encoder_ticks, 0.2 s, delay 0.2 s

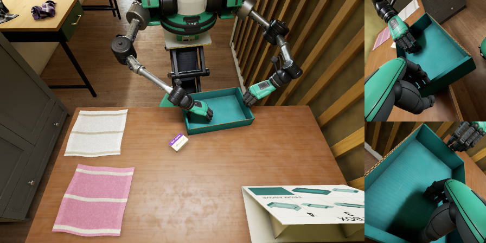R joints 81 32 -85 74 -71 59 122, 547 -43 17, 1 2 -100, 1 100 2, 76, tips 14 -1 122, 21 90 125, 4 90 125, -13 90 121, -27 92 108. L joints 65 47 -50 78 -78 83 113, 538 214 74, 0 -3 -100, -1 100 -3, 25, tips 15 -26 124, 21 -66 125, 4 -67 125, -12 -68 122, -27 -70 109. Torso joints 230. Base. Camera 1051 -212 774, -54 9 -84, 17 99 0
2975,2407,1086,2889,1240,2718,3439,76,14,-1,122,21,90,125,4,90,125,-13,90,121,-27,92,108,2791,2586,1474,2937,1157,2994,3329,25,15,-26,124,21,-66,125,4,-67,125,-12,-68,122,-27,-70,109,230,0,0,2048

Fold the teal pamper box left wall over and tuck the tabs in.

2990,2400,1086,2893,1240,2736,3457,88,15,-7,120,21,90,125,4,102,127,-13,90,121,-27,92,108,2799,2594,1472,2958,1151,3002,3352,28,15,-26,124,21,-72,127,4,-69,126,-12,-67,122,-27,-70,109,229,0,0,2048
